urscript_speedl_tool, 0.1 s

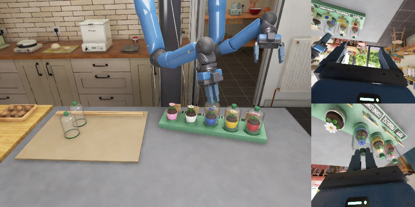R 228 437 780, 16 93 -32, 90 -1 43, 18. L 513 326 947, -18 67 -72, 97 0 -24, 94. Base. Camera 1487, -2 50 87, 100 4 0

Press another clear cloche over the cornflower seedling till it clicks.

speedl(in_tool([0.009, 0.007, 0.033, 0.00, 0.00, 0.00]), a=5) # right
rq_move(233) # right
speedl(in_tool([0.000, 0.000, 0.000, 0.00, 0.00, 0.00]), a=5) # left
rq_move(0) # left
set_base([0.000, 0.000, 0.00])
